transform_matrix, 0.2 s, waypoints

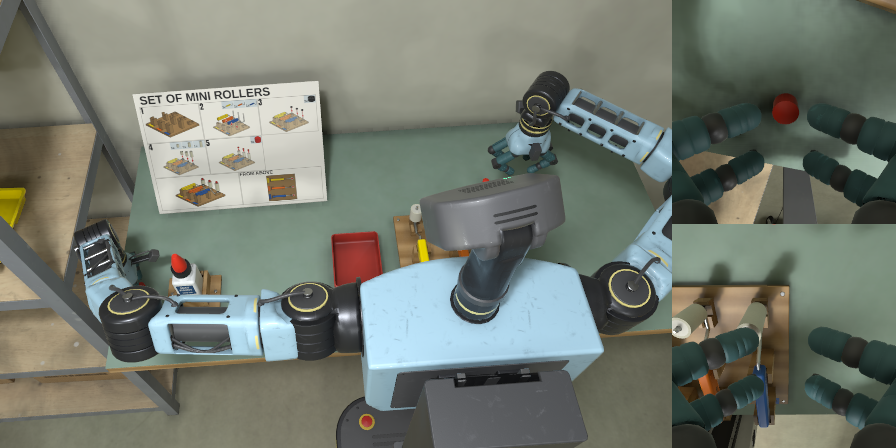R 471 -222 1018, 0 0 -100, 0 -100 0, 28, tips 19 -22 109, 19 22 109, -19 22 109, -19 -22 109. L 332 656 839, 0 0 -100, -97 -26 0, 26, tips 19 21 109, 19 -21 109, -19 -21 109, -19 21 109. Base. Camera -270 203 1992, 54 -2 -84, -7 -100 -2
right matrix: 1.000 0.003 -0.002 0.471 0.003 -1.000 -0.001 -0.222 -0.002 0.001 -1.000 1.018; gripper: 0.028; thumb: 0.019 -0.022 0.109; index: 0.019 0.022 0.109; middle: -0.019 0.022 0.109; ring: -0.019 -0.022 0.109
left matrix: 0.256 -0.967 0.001 0.332 -0.967 -0.256 -0.004 0.656 0.004 0.000 -1.000 0.839; gripper: 0.026; thumb: 0.019 0.021 0.109; index: 0.019 -0.021 0.109; middle: -0.019 -0.021 0.109; ring: -0.019 0.021 0.109
base: 0.000 0.000 0.000

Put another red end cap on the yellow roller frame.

right matrix: 1.000 0.004 0.000 0.471 0.004 -1.000 -0.005 -0.223 0.000 0.005 -1.000 1.018; middle: -0.019 0.022 0.108; ring: -0.019 -0.021 0.109
left matrix: 0.257 -0.967 0.003 0.331 -0.967 -0.257 -0.002 0.656 0.003 -0.002 -1.000 0.833; index: 0.019 -0.022 0.109
